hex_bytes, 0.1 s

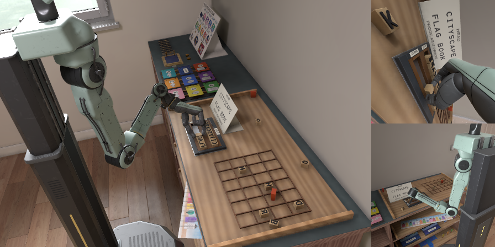R -48 920 1186, 20 77 -61, 95 0 30, 14, tips 19 33 148, 20 79 150, 9 54 76, -14 52 67. Base. Camera 1802, -7 58 81, 99 12 0

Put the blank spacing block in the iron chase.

7ED8007E8800800800D068067EF7FF7FF8157FF800800800800800800800800800
